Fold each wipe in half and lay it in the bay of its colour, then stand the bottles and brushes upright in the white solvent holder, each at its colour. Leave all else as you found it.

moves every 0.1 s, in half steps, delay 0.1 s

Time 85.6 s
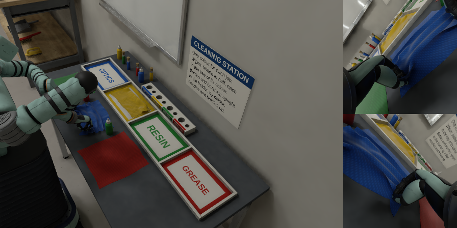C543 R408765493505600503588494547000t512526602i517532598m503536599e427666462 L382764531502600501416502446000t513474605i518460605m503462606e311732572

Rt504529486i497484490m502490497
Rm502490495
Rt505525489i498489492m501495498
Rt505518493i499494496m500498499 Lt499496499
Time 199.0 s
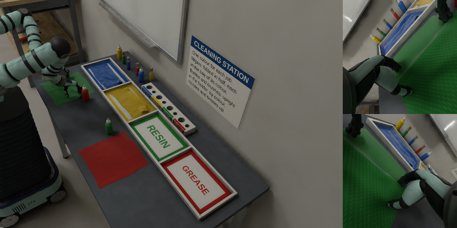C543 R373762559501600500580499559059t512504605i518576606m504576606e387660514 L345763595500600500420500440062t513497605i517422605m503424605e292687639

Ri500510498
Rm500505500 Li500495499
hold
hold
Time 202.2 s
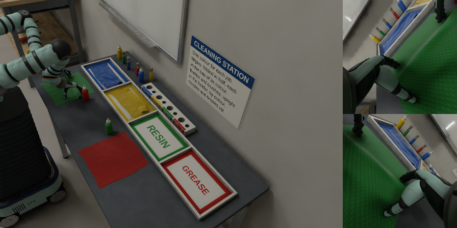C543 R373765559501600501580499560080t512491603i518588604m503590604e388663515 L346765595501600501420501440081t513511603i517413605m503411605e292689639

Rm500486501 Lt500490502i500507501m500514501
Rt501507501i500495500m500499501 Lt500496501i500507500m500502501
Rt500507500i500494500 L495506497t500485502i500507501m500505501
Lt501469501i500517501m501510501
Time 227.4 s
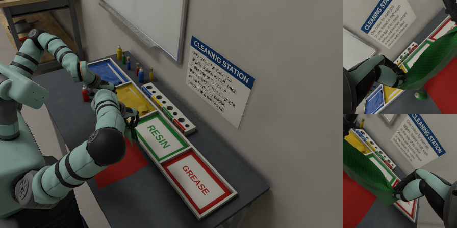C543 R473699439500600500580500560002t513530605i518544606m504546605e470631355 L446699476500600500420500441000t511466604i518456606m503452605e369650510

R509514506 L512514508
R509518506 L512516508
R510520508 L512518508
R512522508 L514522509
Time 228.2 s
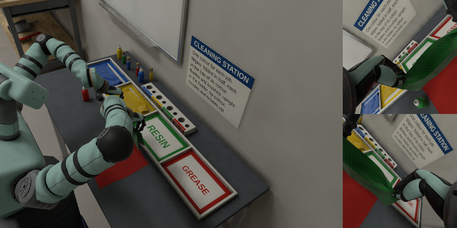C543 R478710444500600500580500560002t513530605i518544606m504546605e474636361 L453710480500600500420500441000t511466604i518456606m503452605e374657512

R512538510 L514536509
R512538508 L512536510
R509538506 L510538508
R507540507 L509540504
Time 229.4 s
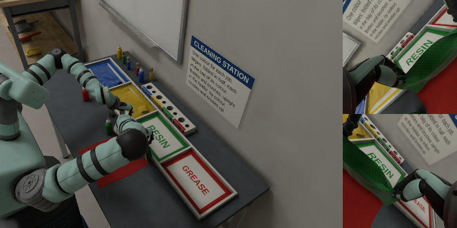C543 R487738450500600500580500560002t513530605i518544606m504546605e482651374 L461738487500600500420500441000t511466604i518456606m503452605e382675515

R522528516 L524528518
R526524519 L526522519
R529520521 L527520521
R529516523 L529516523
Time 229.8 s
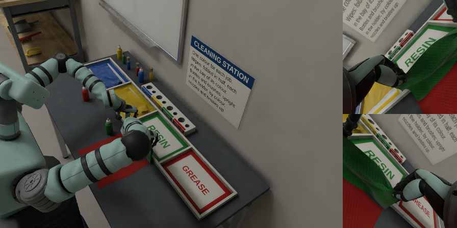C543 R493744454500600500580500560002t513530605i518544606m504546605e484657379 L467744491500600500420500441000t511466604i518456606m503452605e385680514

R531516522 L531516520
R531516522 L531514522
R531514522 L531516522
R531514522 L531516522
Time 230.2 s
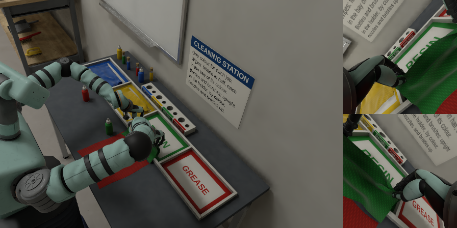C543 R500749460500600500580501560002t513530605i518544606m504546605e485662383 L474749496500600500420500441000t511466604i518456606m503452605e388685513

R531514522 L531514522
R531516522 L529514523
R531514522 L529514523
R529514523 L531514520
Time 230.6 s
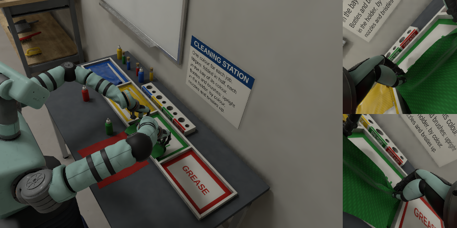C543 R507753465499600500580501559002t513530605i518544606m504546605e485668387 L482753502500600500419500441000t511466604i518456606m503452605e392689510

R529514521 L529512521
R526512519 L526512519
R524512518 L524512518
R522510516 L522512516
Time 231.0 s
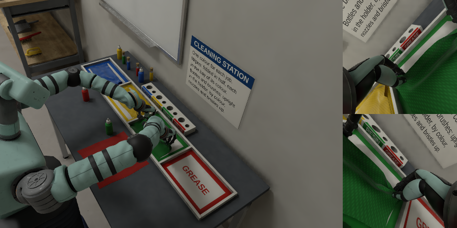C543 R514757470499600500580501560002t513530605i518544606m504546605e484675391 L488757507500600499419500441000t511466604i518456606m503452605e397693507

R521510514 L519510515
R519508513 L519506513
R516506511 L517504513
R514504509 L515504511
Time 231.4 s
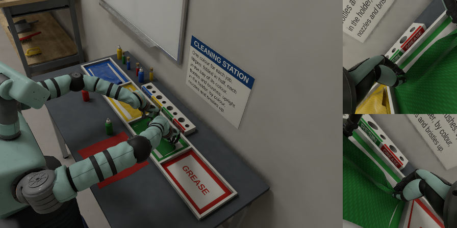C543 R519760474499600500580500560002t513530605i518544606m504546605e483680395 L493759510500600499419500441000t511466604i518456606m503452605e401697503

R512502510 L512504510
R512500508 L510502508
R509500506 L507500507
R507500505 L507498503
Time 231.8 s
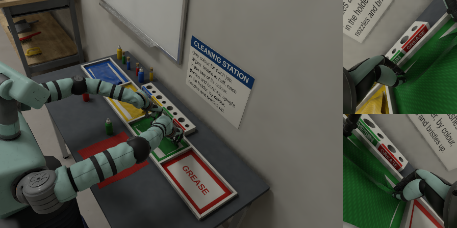C543 R522761476500600500580500560002t513530605i518544606m504546605e482684397 L497761513500600499419500441000t511466604i518456606m503452605e404699499

R505500503 L505498503
hold
R498496498
hold
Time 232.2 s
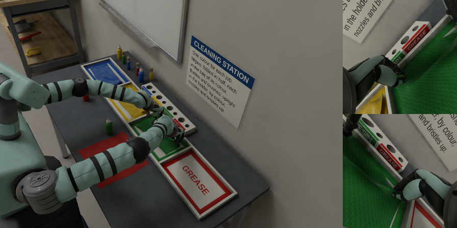C543 R524761477500600500580500560002t513530605i518544606m504546605e481687398 L498761514500600500419500441000t511466604i518456606m503452605e406700497

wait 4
R497496495
hold
hold
hold
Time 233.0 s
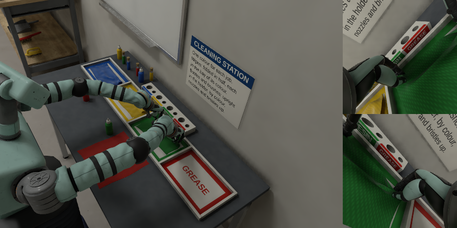C543 R524761477500600500580500560002t513530605i518544606m504546605e482686398 L498761514500600500419500441000t511466604i518456606m503452605e406700497

Rt500501500i499500500m500501500 Lt502501501i500499500m500499501
Rt500494500i500508501m500508501 Lt502509501i500491501m500492501
Rt500486499i500518500m500515500 Lt502517500i500483500m500486500
Rt500484500i500519500m500517500 Lt501518499i500483499m500485499
Ri500514499 Li500486499
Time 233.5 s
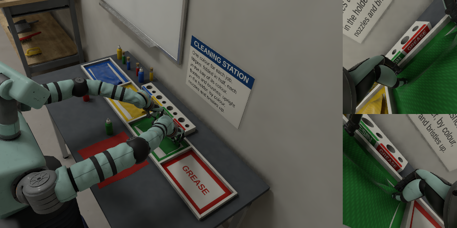C543 R524761477500600500580500560015t513525605i518551606m504554606e482686398 L498761514500600500419500441015t513474605i518448606m503444606e406700497

Rt500494500 Lt500506500m500495500
hold
hold
hold
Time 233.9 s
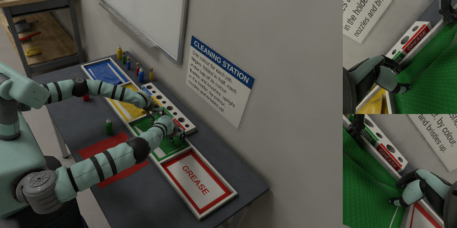C543 R524761477500600500580500560039t513514605i518565605m504565606e482686398 L498761514500600500419500441039t513486604i518435605m503434605e406700497

hold
L498496498
R498496498
R500496500 L498496498
L500496500
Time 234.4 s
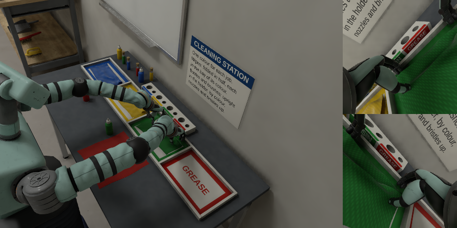C543 R524761477500600500580500560039t513514605i518565605m504565606e482686398 L498761514500600500419500441039t513487605i518435605m503434605e406700497

R500496500 L500496502
R502496502 L500494502
R503494504 L502494502
R505492503 L502492502
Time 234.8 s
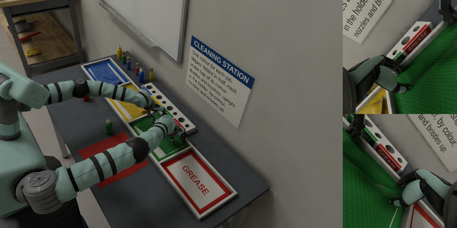C543 R525761478500600500580500560039t513514605i518565605m504565606e481687399 L499761515500600500420500441039t513486605i518435605m503434605e407700496

R504492501 L500490502
R504488501 L500488502
R502488502 L500488500
hold
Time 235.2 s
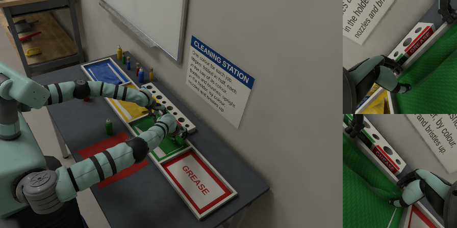C543 R527760479500600500580500560039t513514605i518565605m504565606e480689400 L501760516500600500419500441039t513486605i518435605m503434605e408700494

hold
hold
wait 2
L493496495
hold
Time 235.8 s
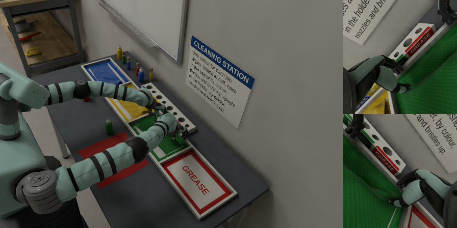C543 R527759479500600500580500560039t513514605i518565605m504565606e480689401 L501759516500600500419500441039t513486605i518435605m503434605e408700494

hold
hold
R500484498t500495500i500505500m500504500 L498484500t500505500i500496500m500496500
R502472500 L500470500
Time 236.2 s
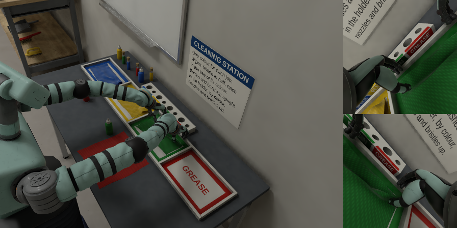C543 R527759479500600500580500560039t513513605i518565605m504566606e480689401 L500759516500600500419500441040t513487605i518434605m503434605e408700494

R500458500 L498458498
R495448495i500501500 L493448497e503472504
R485442489 L486442491i500499500e493464516
R476442482 L478440484
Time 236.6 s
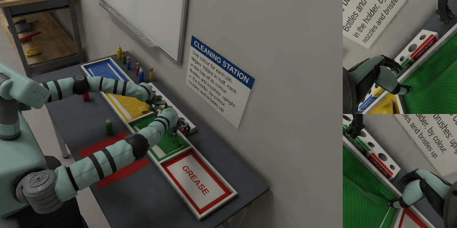C543 R527750480500600500580500560048t513509605i518570605m504569606e480684400 L501750516500600500419500441048t513491605i518431605m503431605e408695495

R469444476 L471444479500500502500
R464448473 L469446476
R461452469 L464452473
R457456468 L459456469
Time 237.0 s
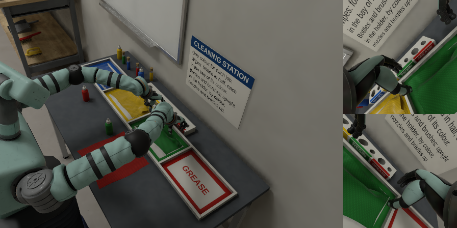C543 R520739475500600501580499560048t513509605i518570605m504569606e483671393 L495738511500600501420501441048t513491605i518430605m503431605e402687502

R455462466e497452474 L457462468
R452468465 L455466466
R450472463 L452470463
R450476463 L449474461
